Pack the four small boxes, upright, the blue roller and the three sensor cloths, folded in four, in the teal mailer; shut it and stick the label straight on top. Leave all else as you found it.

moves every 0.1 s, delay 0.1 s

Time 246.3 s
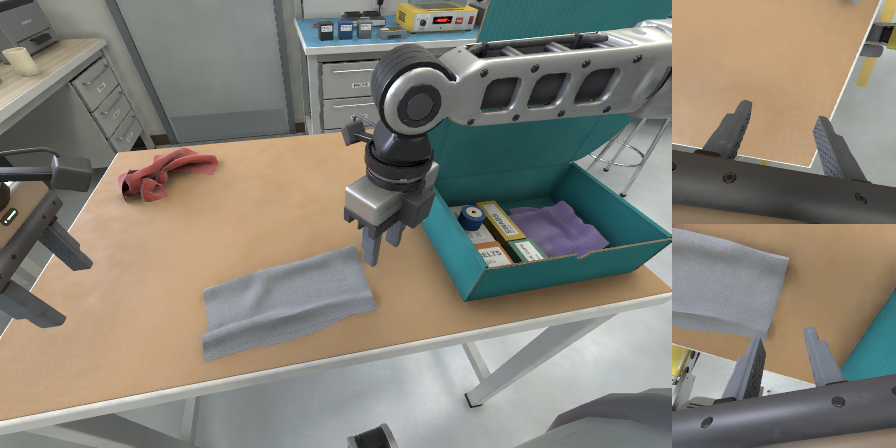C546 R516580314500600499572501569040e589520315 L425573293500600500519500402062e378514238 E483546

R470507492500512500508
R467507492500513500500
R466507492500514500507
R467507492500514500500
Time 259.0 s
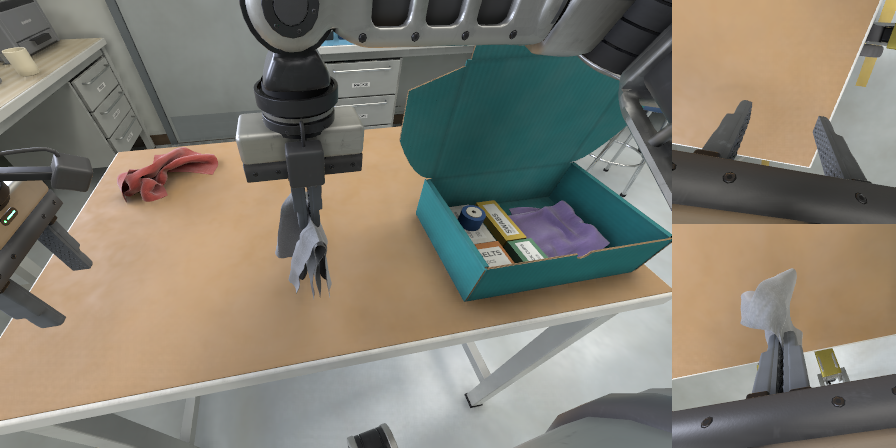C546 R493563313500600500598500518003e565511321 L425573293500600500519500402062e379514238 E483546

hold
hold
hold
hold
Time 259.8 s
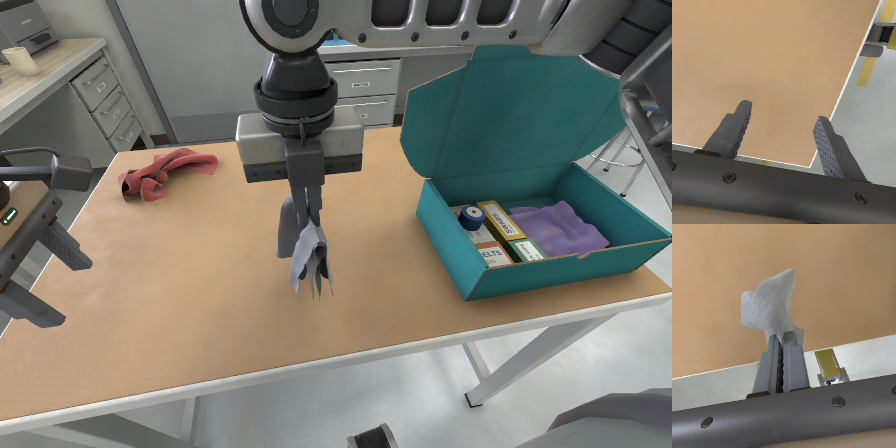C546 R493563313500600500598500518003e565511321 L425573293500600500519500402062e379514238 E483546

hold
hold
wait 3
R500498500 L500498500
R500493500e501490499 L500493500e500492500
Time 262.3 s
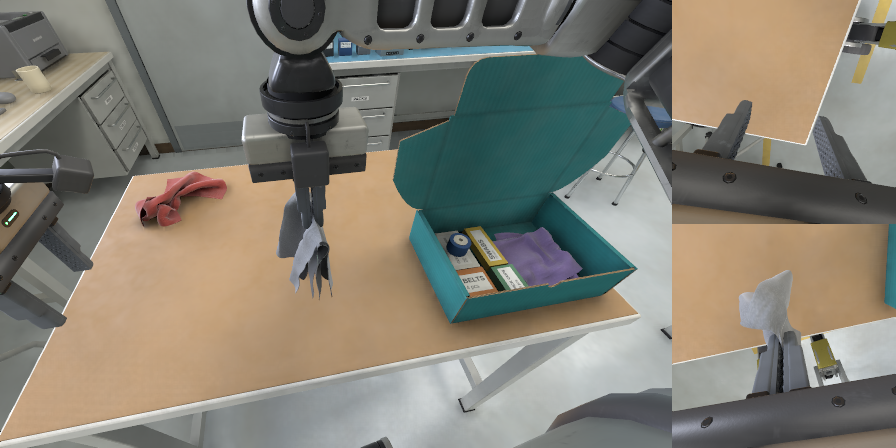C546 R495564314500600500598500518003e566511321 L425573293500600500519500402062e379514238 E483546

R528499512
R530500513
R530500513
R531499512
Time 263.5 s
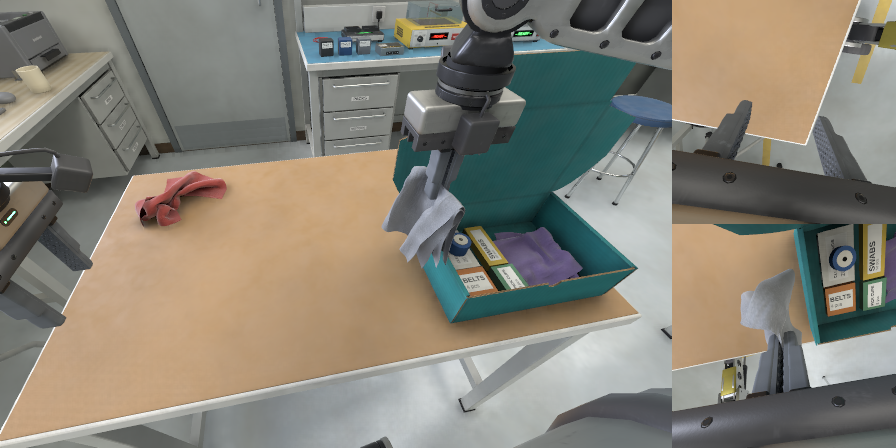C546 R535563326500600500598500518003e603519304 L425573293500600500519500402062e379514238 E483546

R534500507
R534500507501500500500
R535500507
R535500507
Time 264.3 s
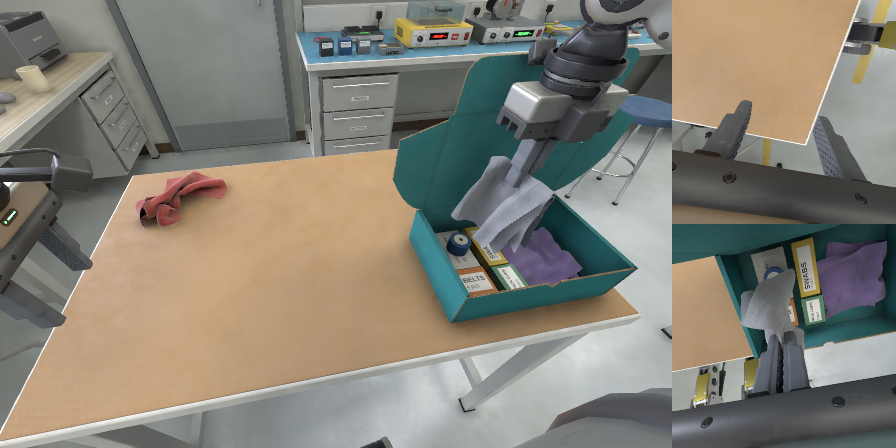C546 R568563333500600500598500518003e618526287 L425573293500600500519500402062e379514238 E483546

R535499507501500496500
R535499507501500496500
R535500506501500496500
R535501506501500496500
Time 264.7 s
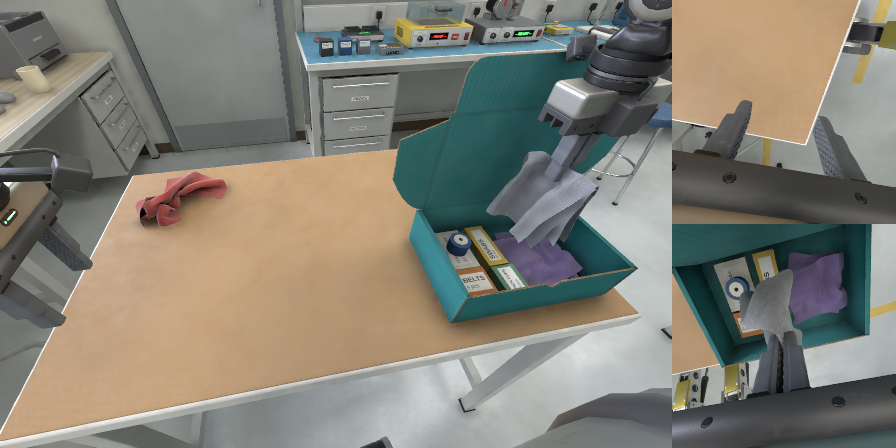C546 R581563336505600501598495518003e622528281 L425573293500600500519500402062e379514238 E483546

R535500507501500496500
R535500507501500497500
R536500507501500497500
R536500507501500496500
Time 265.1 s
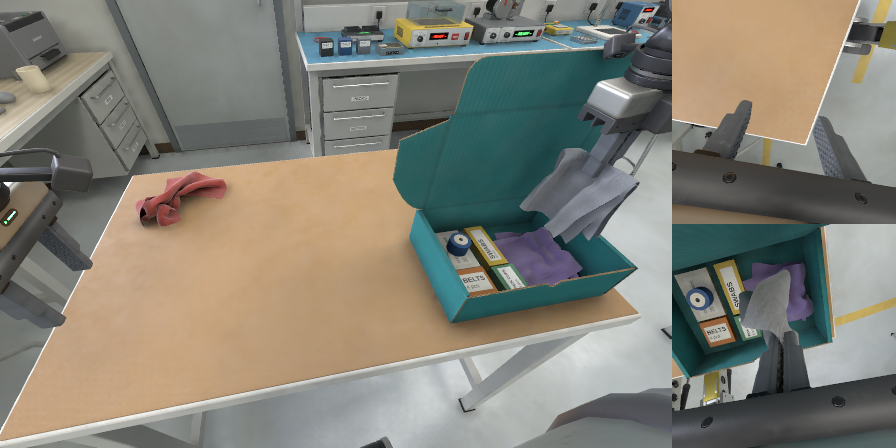C546 R599563339510599502598489518003e624529276 L425573293500600500519500402062e379514238 E483546

R535500506500500496500
R535500506500500496500
R535499507501500496500
R535499507501500497500
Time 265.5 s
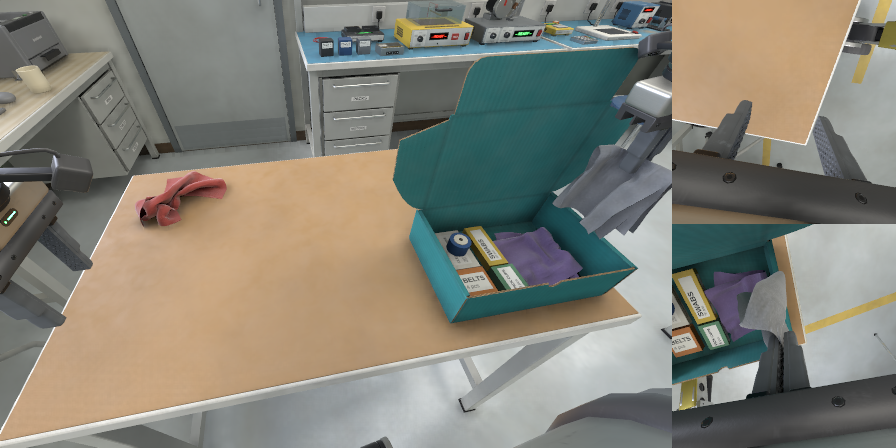C546 R615563342516599503597484519003e624530274 L425573293500600500519500402062e379514238 E483546

R533501507501500497500
R527506505
R521511504
R518513503
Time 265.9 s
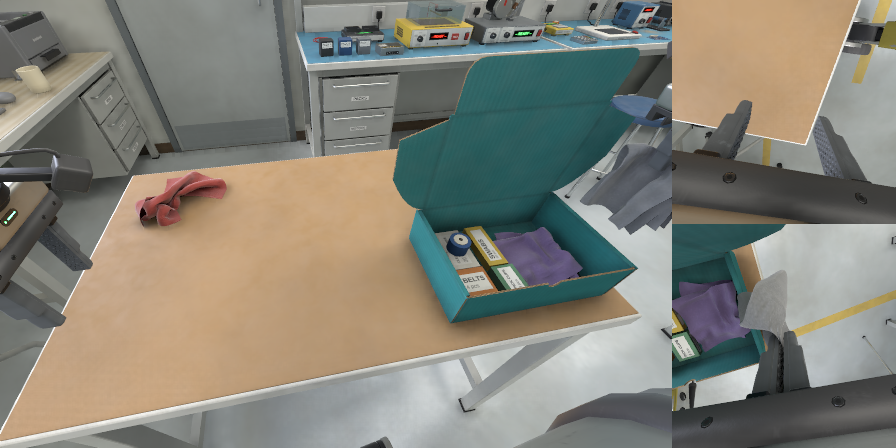C546 R628565345519598503596481518003e624530274 L425573293500600500519500402062e379514238 E483546

R517513503
R516514503501500499500
R514514503501500498500
R508517501501500496500
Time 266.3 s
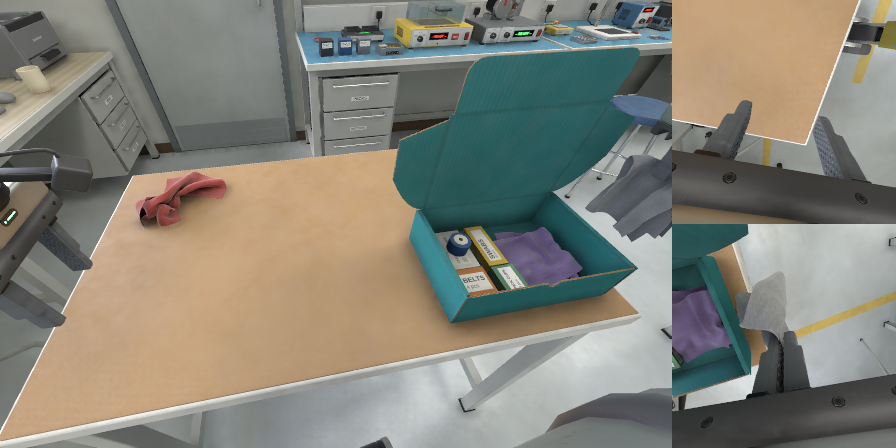C546 R636571346520598504596480518003e625530273 L425573293500600500519500402062e379514238 E483546

R502520500501500494500
R498518500501500493500
R495515499501500493500
R489510498502500493500e501505496 Le500500501
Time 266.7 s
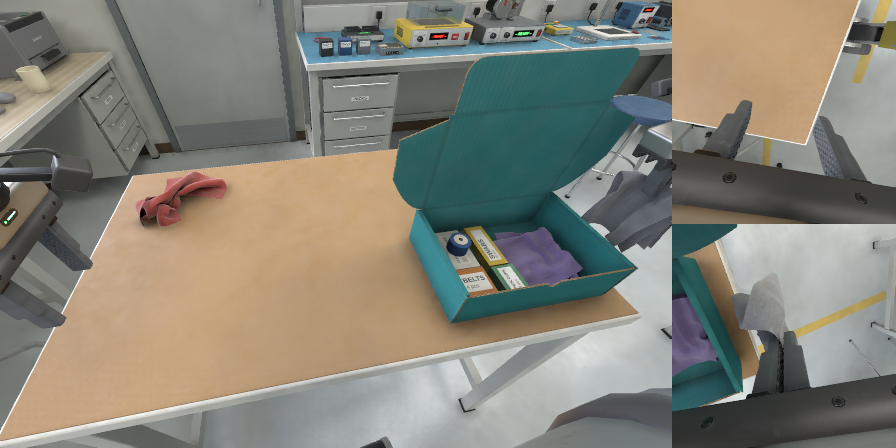C546 R636579346528596505594471518003e625530272 L425573293500600500519500402062e379514238 E483546

R484505497502500493500
R482502497501500494500
R482503496500500494500
R482502497501500493500
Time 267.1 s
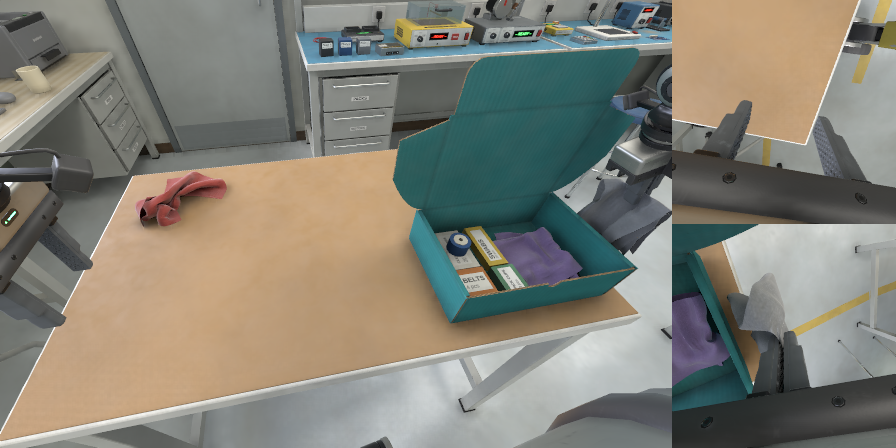C546 R631581345537593507591462517003e625532271 L425573293500600500519500402062e379514238 E483546

R483502497501500493500
R483503496501500494500
R482503496501500494500
R482502497501500494500
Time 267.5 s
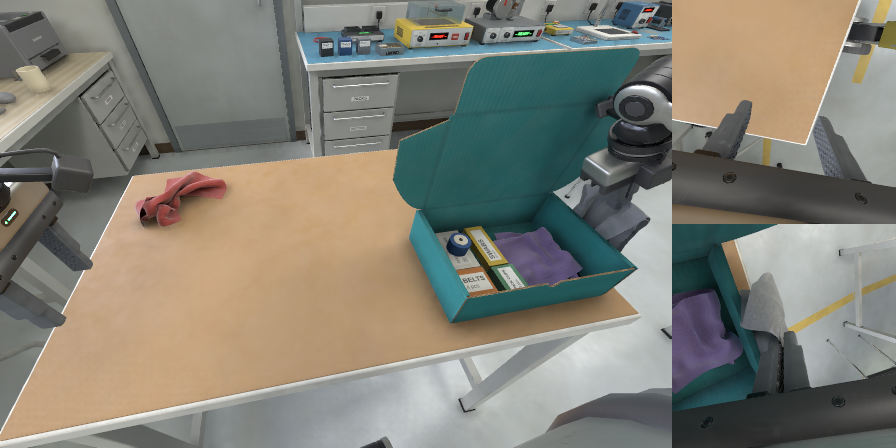C546 R622582343547588509586452516003e625531272 L425573293500600500519500402062e378514238 E483546

R483502497501500494500
R484504497501500494500
R485506497501500495500
R487508498500500496500
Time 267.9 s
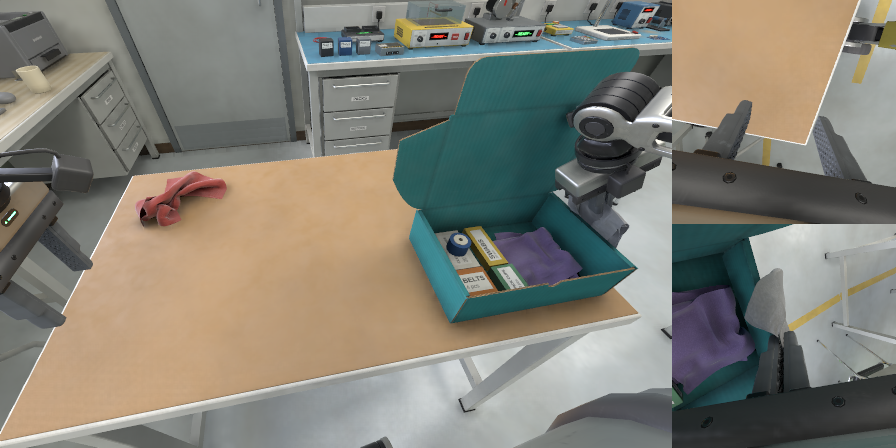C546 R614584342555583511581444516003e624531276 L425573293500600500519500402062e379514238 E483546

R487509498500500497500
R488510498501500497500
R488510497501500497500
R488509497500500497500
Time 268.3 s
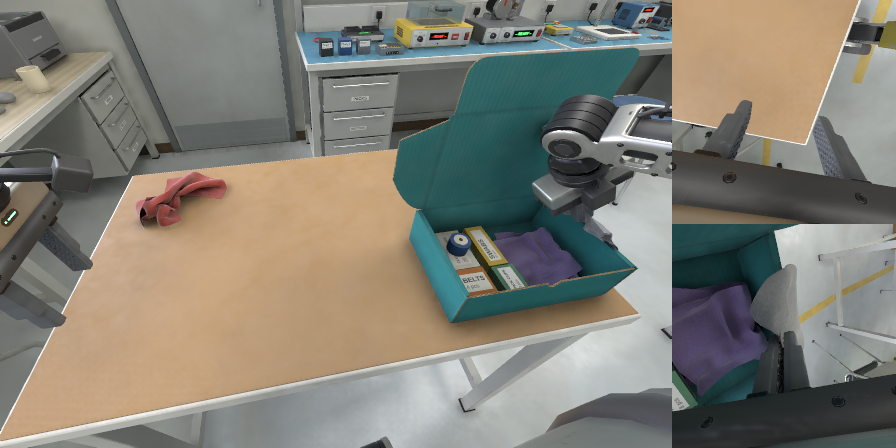C546 R609588341560579512578439515003e622531280 L425573293500600500519500402062e379514238 E483546

R488509498500500497500
R490507499
R493505499500500498500
R497503499
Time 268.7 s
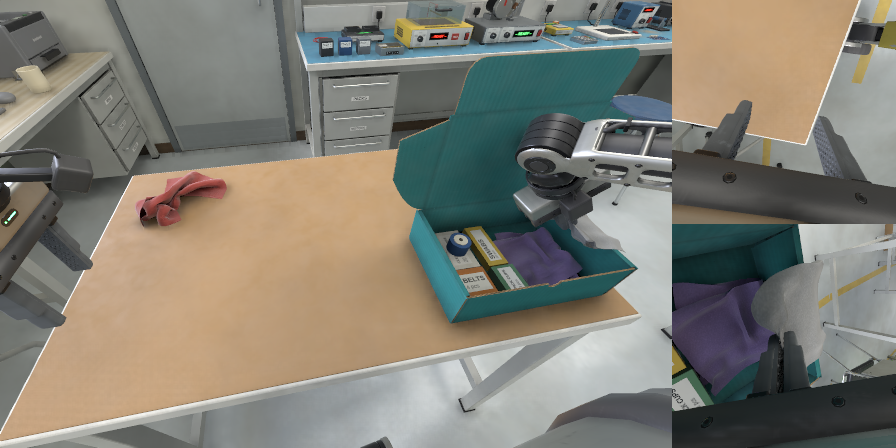C546 R604591340562577512576436515003e620532284 L425573293500600500519500402062e379514238 E483546

hold
hold
hold
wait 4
R498502499
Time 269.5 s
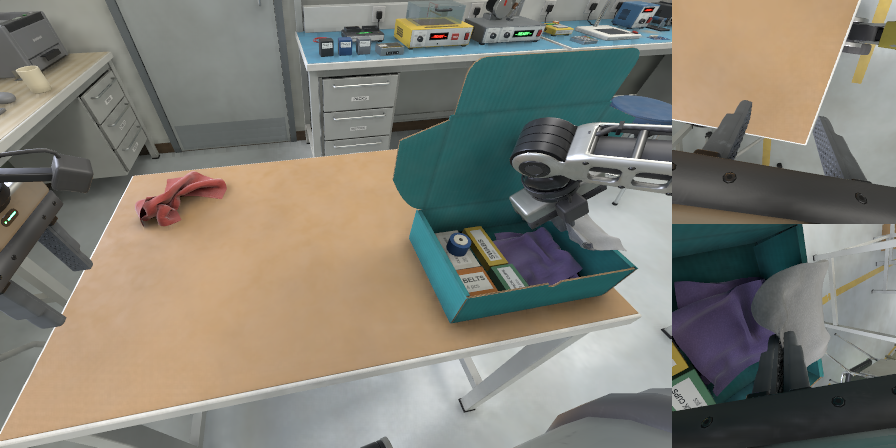C546 R603592340563577512575436515003e619532285 L425573293500600500519500402062e379514238 E483546

R496504499
R494507499
R492509498
R491510498
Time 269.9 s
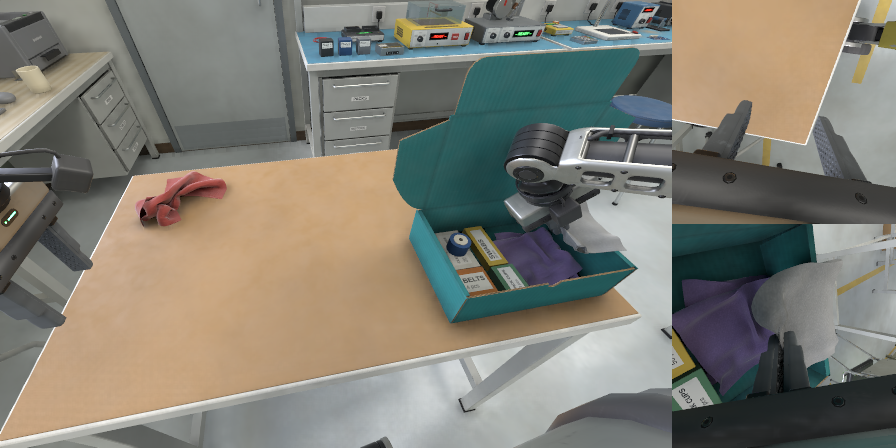C546 R601594340563577512575436515003e619532287 L425573293500600500519500402062e379514238 E483546

R491510499
R492510499
R491509498
R490508498e494498510
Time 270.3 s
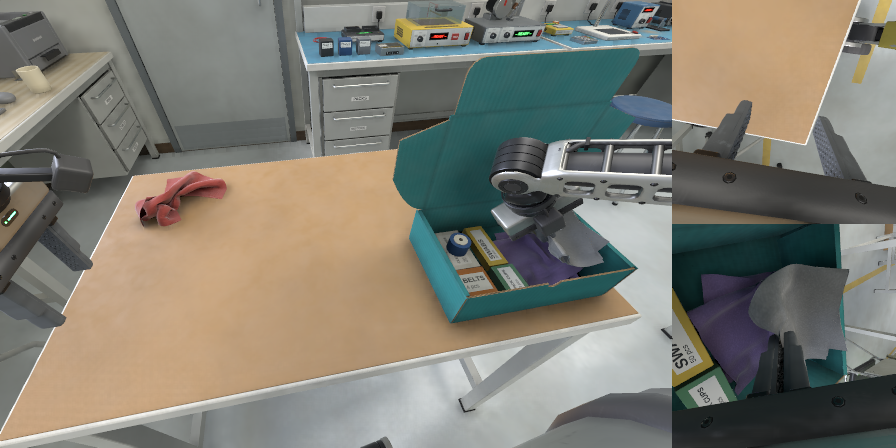C546 R597599339563576512575436515003e617533290 L425573293500600500519500402062e379514238 E483546

R490507498501500499500e493498510
R490505499e494502508
R490506498e494503508
R490506498500500499500
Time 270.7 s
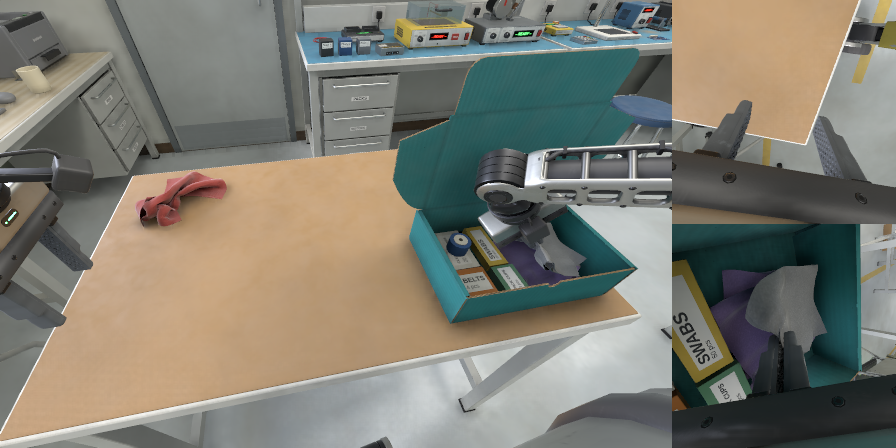C546 R593602338564576513574435514003e614533294 L425573293500600500519500402062e379514238 E483546

R489505498
R490504498
R490503498
R491503498
